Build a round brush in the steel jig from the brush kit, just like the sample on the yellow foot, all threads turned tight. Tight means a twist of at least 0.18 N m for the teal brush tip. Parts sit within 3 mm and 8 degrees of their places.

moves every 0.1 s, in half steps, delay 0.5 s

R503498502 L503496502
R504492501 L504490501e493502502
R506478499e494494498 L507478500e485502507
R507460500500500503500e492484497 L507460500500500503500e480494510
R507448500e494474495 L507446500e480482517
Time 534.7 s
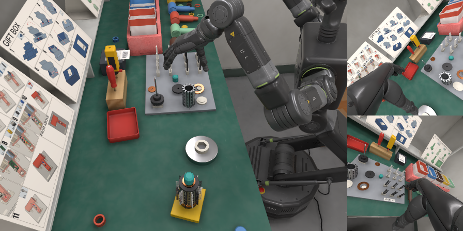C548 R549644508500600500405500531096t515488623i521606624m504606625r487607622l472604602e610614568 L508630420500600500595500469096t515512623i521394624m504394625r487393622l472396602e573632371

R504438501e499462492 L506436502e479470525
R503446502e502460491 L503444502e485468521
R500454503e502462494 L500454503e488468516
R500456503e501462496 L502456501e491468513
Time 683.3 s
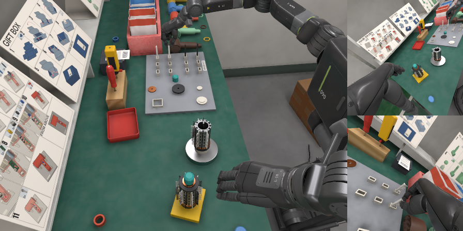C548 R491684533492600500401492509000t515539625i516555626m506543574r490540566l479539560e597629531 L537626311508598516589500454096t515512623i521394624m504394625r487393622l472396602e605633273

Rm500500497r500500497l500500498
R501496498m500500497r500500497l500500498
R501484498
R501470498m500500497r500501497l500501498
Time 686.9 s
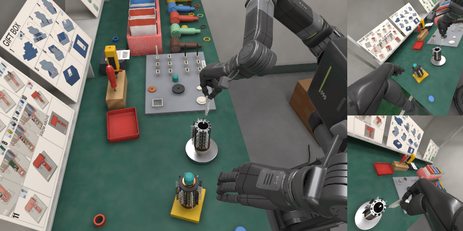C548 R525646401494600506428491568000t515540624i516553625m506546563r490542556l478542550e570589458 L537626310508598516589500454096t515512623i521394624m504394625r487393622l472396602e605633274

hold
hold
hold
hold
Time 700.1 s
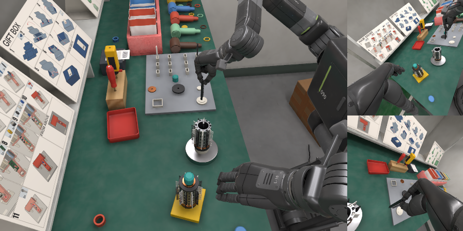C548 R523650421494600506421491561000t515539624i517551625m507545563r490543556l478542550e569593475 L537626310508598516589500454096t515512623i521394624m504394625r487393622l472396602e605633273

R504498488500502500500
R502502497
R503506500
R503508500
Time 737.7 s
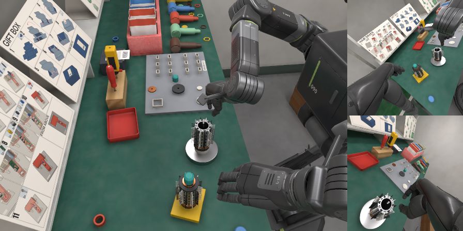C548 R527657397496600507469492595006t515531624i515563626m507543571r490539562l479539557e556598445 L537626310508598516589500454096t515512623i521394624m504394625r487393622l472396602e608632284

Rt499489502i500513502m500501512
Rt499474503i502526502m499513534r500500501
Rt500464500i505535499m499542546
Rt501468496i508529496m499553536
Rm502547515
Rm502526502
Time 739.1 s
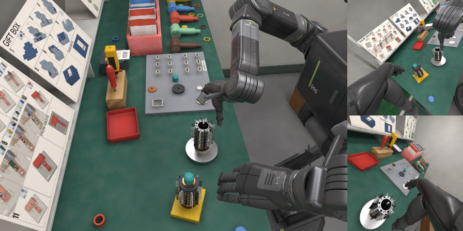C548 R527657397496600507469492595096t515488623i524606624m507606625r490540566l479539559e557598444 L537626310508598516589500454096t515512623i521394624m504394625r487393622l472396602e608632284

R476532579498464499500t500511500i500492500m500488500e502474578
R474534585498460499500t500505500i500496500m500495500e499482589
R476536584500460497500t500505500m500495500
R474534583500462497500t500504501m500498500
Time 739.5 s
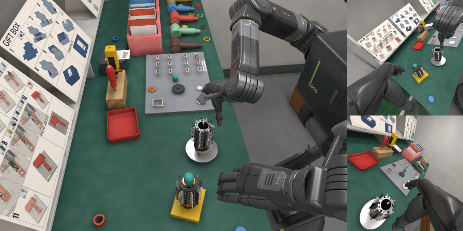C548 R527657398496600507467492594096t515489623i523603625m506605625r490540566l479539559e556598446 L537626310508598516589500454096t515512623i521394624m504394625r487393622l472396602e608632284

R476536584500462497500t500509501i500497500m500496500r500501498l500500498
R474536585498460499500t500501500i500501500m500499500r499500500l500500501e501528610
R474536585498460499500t500504500i500499500m500498500r500500499l501500500
R474538585498460499500t500497499i500501500m500501500r500500501l500500501
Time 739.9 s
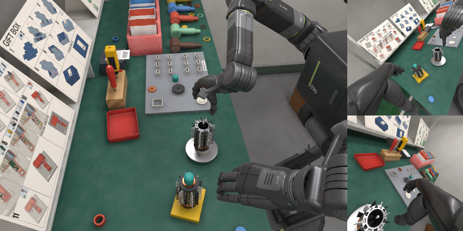C548 R522664412496600505446493584072t515502624i523588626m506590625r490540566l479539559e555594462 L537626310508598516589500454096t515512623i521394624m504394625r487393622l472396602e608632284

R474536583500462497500
R476536584500460497500
R477536582498460499500e536550606
R477536582498460499500e541570610
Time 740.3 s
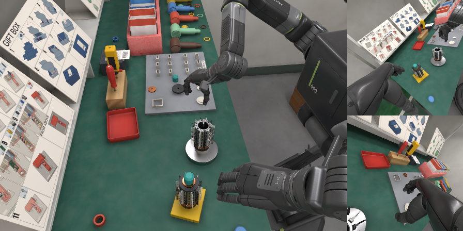C548 R517671428497600504425495567063t515509625i523586626m506587625r490540565l479539558e555597482 L537626310508598516589500454096t515512623i521394624m504394625r487393622l472396602e608632284

R474536585498462499500e547574602
R473536584498462499500e554568592
R474536583498462499500e558564580
R476534577498462499500
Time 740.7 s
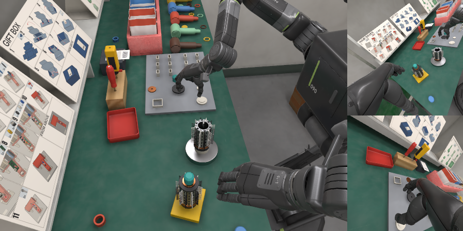C548 R511679445498600503410497544066t515506624i523587626m506588625r490540566l478539559e559604503 L537626310508598516589500454096t515512623i521394624m504394625r487393622l472396602e608632284

R480532567498466499500
R487530545500478500500
R495528524500490500500
R500518507
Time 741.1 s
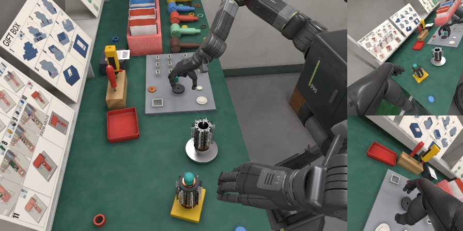C548 R506686461499600501402499518067t515506624i523587626m506588625r490540566l478539559e568617523 L537626310508598516589500454096t515512623i521394624m504394625r487393622l472396602e608632284

hold
hold
hold
hold
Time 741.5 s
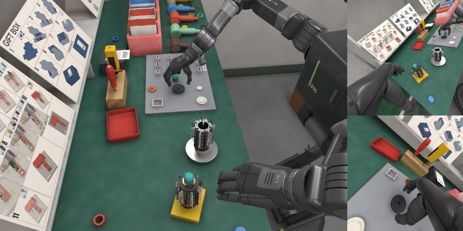C548 R501694474500600500400500496067t515506624i523587626m506588625r490540566l478539559e576626533 L537626310508598516589500454096t515512623i521394624m504394625r487393622l472396602e608632284

hold
R501498498
hold
R501498498
hold
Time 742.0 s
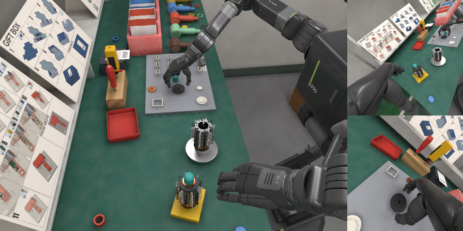C548 R501696474500600500400500495067t515506624i523587626m506588625r490540566l478539559e576627533 L537626310508598516589500454096t515512623i521394624m504394625r487393622l472396602e608632284

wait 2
R502508501
R503516500
R503522500
R502518501t500504500i500499500m500497500
R502514501t500506500i500496500m500495500
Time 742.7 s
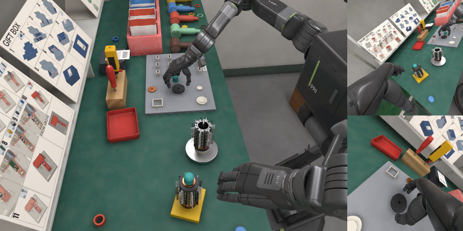C548 R501696474500600500400500495067t515506624i523587626m506588625r490540566l478539559e576627533 L537626310508598516589500454096t515512623i521394624m504394625r487393622l472396602e608632284

R502508501t500506500m500495500
R503504500t500505500i500496500m500495500
Rt500504500i500496500m500495500
Rt500504500i500496500m500495500
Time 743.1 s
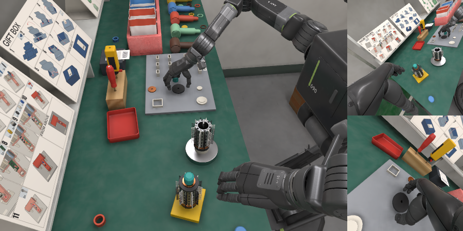C548 R501699474500600500400500495067t515506624i523587626m506588625r490540566l478539559e576628533 L537626310508598516589500454096t515512623i521394624m504394625r487393622l472396602e608632284

R502498501t500499500i500496500m500499500
Rt500504500i500499500m500498500
Rt500512499i500496500m500495499r500500498l501500498
Rt501520497i499492499m500491498r500500497
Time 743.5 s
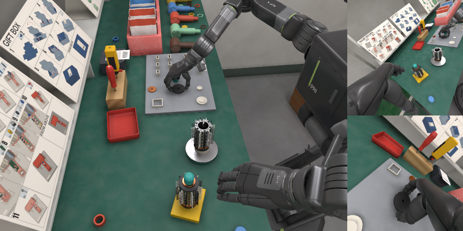C548 R501701474500600500400500495055t515513624i523583626m506582626r490540566l478539559e575629533 L537626310508598516589500454096t515512623i521394624m504394625r487393622l472396602e608632284

Rt501521497i499491499m500490498l501500497
Rt501521496i499489498m500488497r500500497
Rr500500497l501500498
Rr500500497l500500498
R501490498i499489499r500500497l500500498
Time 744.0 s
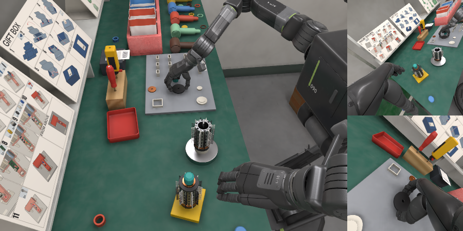C548 R501701474500600500400500495051t515514624i524581626m506580626r490540565l479539558e575629533 L537626310508598516589500454096t515512623i521394624m504394625r487393622l472396602e608632284

R502478497
R505466484r500501497l500501498
R510460463
R514452433
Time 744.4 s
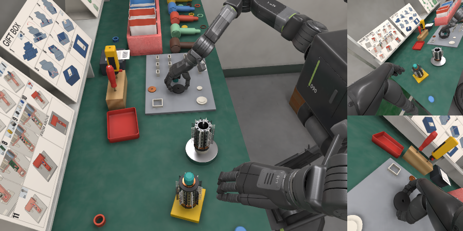C548 R501701474500600500400500495050t515515624i524580625m506579625r490540561l479539556e575629533 L537626310508598516589500454096t515512623i521394624m504394625r487393622l472396602e608632284

R518446411r499501499l500501499
R521442401
R523440398
R523438398r500501499l500501499
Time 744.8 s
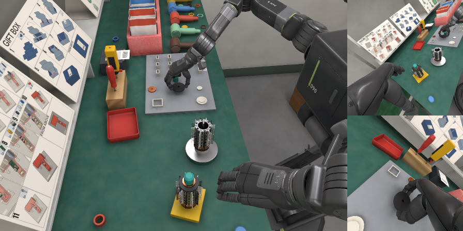C548 R501697472500600500400500495050t515515624i524580625m506579625r491541558l479540553e575628533 L537626310508598516589500454096t515512623i521394624m504394625r487393622l472396602e608632284

R524438396
R524438396e460450423
R523438398
R522438399
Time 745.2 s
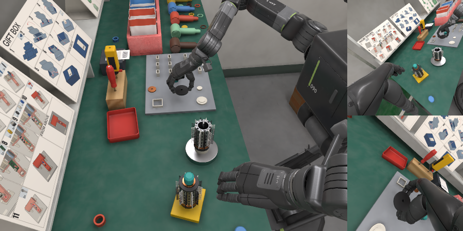C548 R505687455500600500400500495050t515515624i524580625m506579625r490542557l478541552e568622526 L537626310508598516589500454096t515512623i521394624m504394625r487393622l472396602e608632284

R520438398
R523440398
R523440398
R521442404e492460407
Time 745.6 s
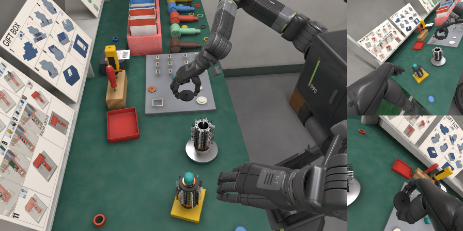C548 R509675434500600500400500495050t515515624i524580625m506579625r490542556l478542551e560614512 L537626310508598516589500454096t515512623i521394624m504394625r487393622l472396602e608632284

R520448413
R515468432
R511494458
R506508482
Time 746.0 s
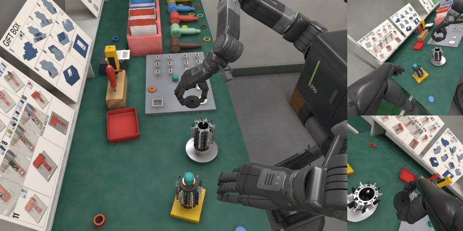C548 R513663414500600500400500495050t515515624i524580625m506579625r490542556l478542551e554605495 L537626310508598516589500454096t515512623i521394624m504394625r487393622l472396602e608632284

R502506497
hold
Rt502521497r500501500
hold
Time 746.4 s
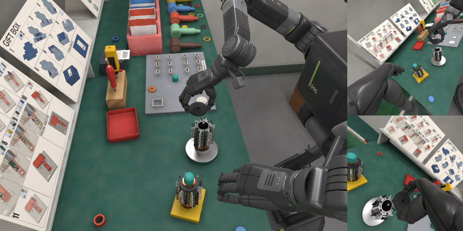C548 R517655397500600501400500495050t515515624i524580625m506579625r490542556l478542551e553599479 L537626310508598516589500454096t515512623i521394624m504394625r487393622l472396602e608632284

hold
hold
hold
hold
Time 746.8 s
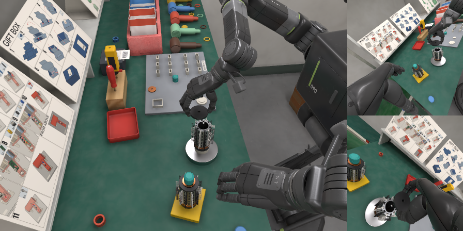C548 R517657396500600500400500495050t515515624i524580625m506579625r490542556l478542551e552599476 L537626310508598516589500454096t515512623i521394624m504394625r487393622l472396602e608632284

hold
R502498504
R501498506
hold
R502498504
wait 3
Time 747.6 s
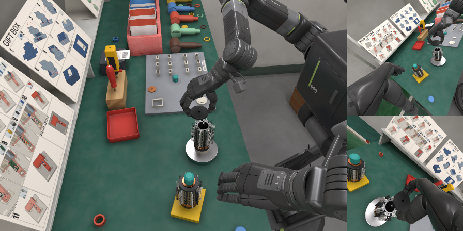C548 R517657396500600500400500495050t516515624i524580625m506579625r490543556l478542551e552599476 L537626310508598516589500454096t515512623i521394624m504394625r487393622l472396602e608632284

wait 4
R511502496
R518506489
R522508484503500500500
R518510486
R510510493
R504512501
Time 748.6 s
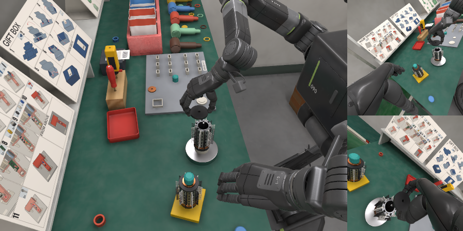C548 R517657396500600500400500495050t516515624i524580625m506579625r490543556l478542551e552599476 L537626310508598516589500454096t515512623i521394624m504394625r487393622l472396602e608632284

R502508504
R502506504
R502506504
R503506502
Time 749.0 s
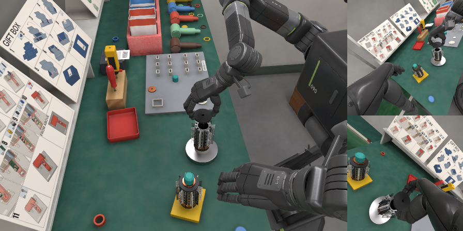C548 R520659393500600501400500495050t516515624i524580625m506579625r490543556l478542551e552599473 L537626310508598516589500454096t515512623i521394624m504394625r487393622l472396602e608632284

R502506501
R502504501
hold
hold
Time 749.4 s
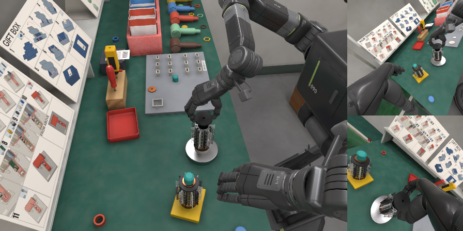C548 R520661393500600501400500495050t516515624i524580625m506579625r490543556l478542551e552600472 L537626310508598516589500454096t515512623i521394624m504394625r487393622l472396602e608632284

R502498504
hold
hold
R502504501
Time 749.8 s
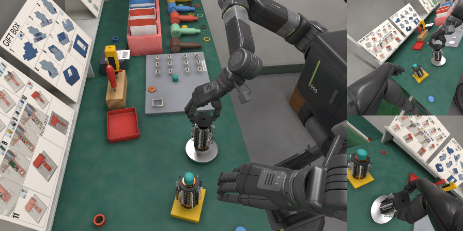C548 R520662393500600501400500495050t516515624i524580625m506579625r490543556l478542551e551601472 L537626310508598516589500454096t515512623i521394624m504394625r487393622l472396602e608632284

R502512501
R503518502
R502516504
R502516504
R500514503t501516497i499492499m500492498
Rt500505500i500497500m500497500
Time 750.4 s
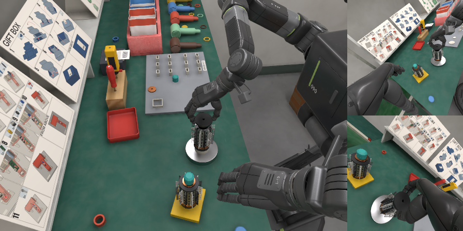C548 R520663393500600501400500495050t516515624i524580625m506579625r490543556l478542551e551601472 L537626310508598516589500454096t515512623i521394624m504394625r487393622l472396602e608632284

R503498502t500499500i500501500m500501500
R503494502t500499500
Rt500499500i500502500m500502500
Rt500498500i500503500m500502500
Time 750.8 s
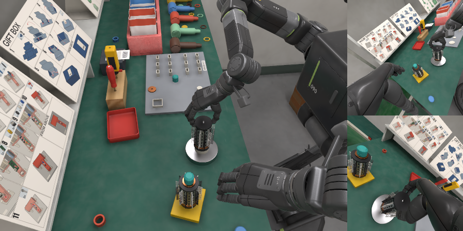C548 R520666393500600501400500495050t516515624i524580625m506579625r490543556l478542551e550603472 L537626310508598516589500454096t515512623i521394624m504394625r487393622l472396602e608632284

Rt500495500i500505500m500505500r500499501l500499501
Rt500496500r500500503l500500503
Ri500501500r500499504l500499504
R500490503r500497504l501497504
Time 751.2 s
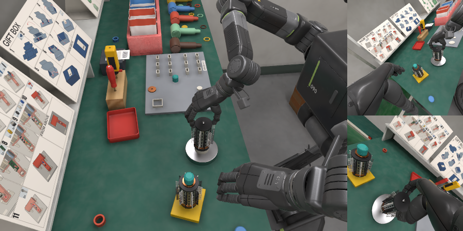C548 R521667393500600501400500495053t516512625i524581626m506580626r490543556l478542551e550603472 L537626310508598516589500454096t515512623i521394624m504394625r487393622l472396602e608632284

R500476503r500498505l501498505
R502460504t499506500i500495500m500495500r500499506l501499505
R502452504500502500500t499511500i500490500
R491462523500510500500i500495500m500495500
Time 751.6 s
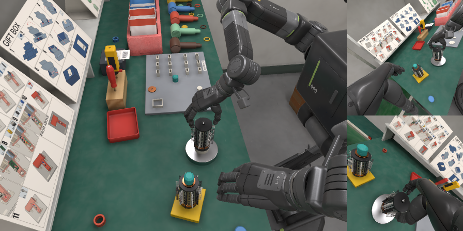C548 R521667393500600501400500495062t516508625i524586626m506585625r490543558l478542553e550603472 L537626310508598516589500454096t515512623i521394624m504394625r487393622l472396602e608632284

R474492553500520500500t500504500i500495500m500495500
R455518581499526502500t500499500i500499500m500499500
R447534595499528502500t501505499i500495499m500497499r500500499l500500499e500516554
R445542601498528499500t500501500i500499500m500497500r499500500e501518556
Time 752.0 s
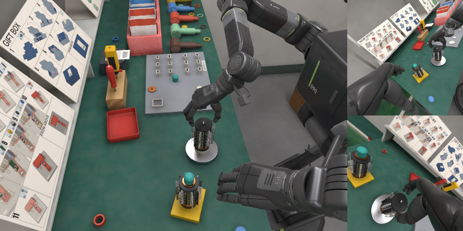C548 R520664393500600502400500495060t515509625i524584626m506584626r490540564l479539558e551601472 L537626310508598516589500454096t515512623i521394624m504394625r487393622l472396602e608632284

R445544601500528500500t501506499i500496499m500496499r500500499e501524553
R446544600500528500500t500499500i500501500m500499500r500500501
R445542601500528500500
R445542601500528500500
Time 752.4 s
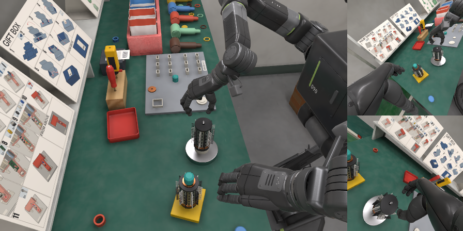C548 R516661401500600501400500506045t515517625i524577626m506578626r490540566l479539560e552601478 L537626310508598516589500454096t515512623i521394624m504394625r487393622l472396602e608632284

R445542601502528501500
R444542600500530503500
R445542598499530502500l500500501
R446542600500528500500
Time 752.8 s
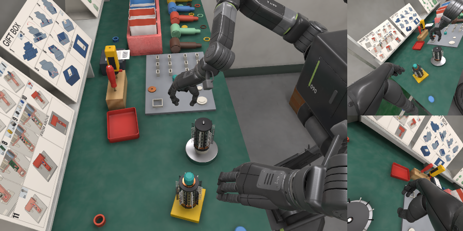C548 R504670420501600501403500525038t515521624i524573625m506575625r490540565l479539559e552606489 L537626310508598516589500454096t515512623i521394624m504394625r487393622l472396602e608632284

R446544600500528500500e500526520
R446544600502528501500
R445542598500528503500
R450540592499526502500
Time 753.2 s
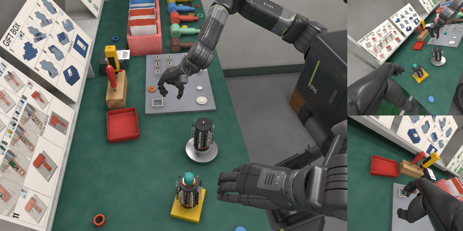C548 R493678440501600501410500544041t515519624i524575625m506575625r490540566l479539559e552612497 L537626310508598516589500454096t515512623i521394624m504394625r487393622l472396602e608632284

R457534582499524502500
R468532561502518501500
R483530537502510501500
R494524515
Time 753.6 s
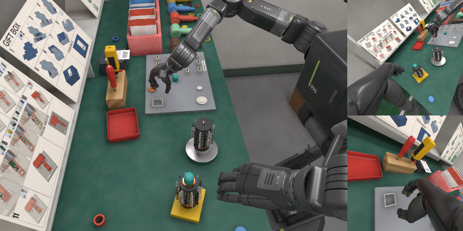C548 R482687459501600500420501560041t515519624i524575625m506575625r490540567l478539560e552618502 L537626310508598516589500454096t515512623i521394624m504394625r487393622l472396602e608632284

hold
hold
hold
hold
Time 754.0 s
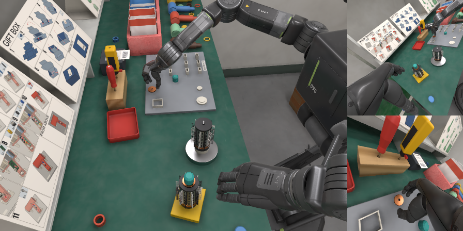C548 R473695475501600500431501572041t515519624i524575625m506575625r490540567l478539560e551624503 L537626310508598516589500454096t515512623i521394624m504394625r487393622l472396602e608632284

hold
R501498498
hold
hold
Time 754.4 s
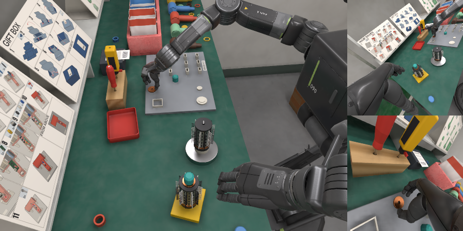C548 R472698477500600500432500573041t515519624i524575625m506575625r490540567l478539560e551626503 L537626310508598516589500454096t515512623i521394624m504394625r487393622l472396602e608632284

hold
R502508501
R502516501499500502500t500502500i500498500m500498500
R502516501t500504500i500496500m500496500
R502510501t500504500i500496500m500496500
Rt500504500i500496500m500496500
